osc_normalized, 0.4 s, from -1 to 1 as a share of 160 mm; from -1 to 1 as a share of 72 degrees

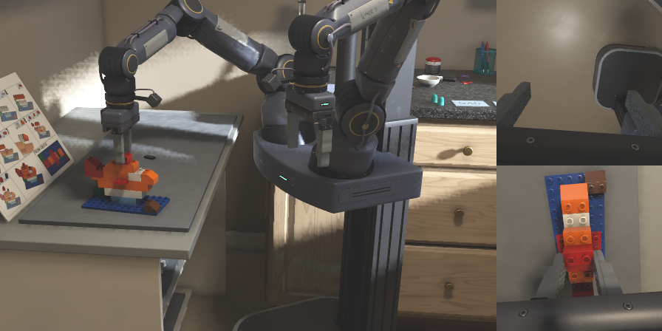R 572 -11 138, 1 0 -100, 59 81 0, 30. L 300 391 241, 0 0 -100, 0 -100 0, 110. Base. Camera 879 1397 632, -39 -86 -34, -91 41 1

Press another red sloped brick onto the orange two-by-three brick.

[0.009, 0.000, 0.047, 0.000, 0.000, 0.000, 0.17, 0.003, 0.000, -0.001, 0.000, 0.000, 0.000, -1.00, 0.000, 0.000, 0.000]
